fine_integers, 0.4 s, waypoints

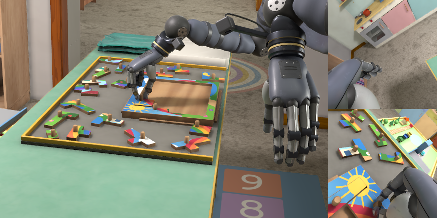R 468 -292 50, 0 5 -100, 100 2 0, 2, tips 15 32 124, 16 56 126, 6 44 71, -10 40 63, -21 39 57. L 359 430 231, 0 0 -100, -17 -99 0, 96, tips 15 12 123, 21 -106 124, 4 -106 125, -13 -107 122, -28 -104 102. Base. Camera 707 1186 595, -19 -91 -37, -98 19 5
46801,-29206,4972,-21755,-22237,-534,241,1492,3250,12440,1598,5576,12607,636,4405,7096,-952,4031,6310,-2146,3937,5684,35944,43019,23114,31292,-2625,-38,9600,1504,1198,12309,2111,-10566,12424,400,-10620,12530,-1255,-10690,12154,-2814,-10437,10222,0,0,0

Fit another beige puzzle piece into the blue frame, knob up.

46945,-29157,4763,-21761,-22239,-543,0,1568,3636,12350,1637,5133,12510,633,4399,7071,-958,4028,6322,-2127,3938,5689,35935,43011,23122,31293,-2625,-37,9600,1502,1197,12309,2111,-10564,12424,400,-10617,12530,-1256,-10692,12153,-2814,-10436,10223,0,0,0
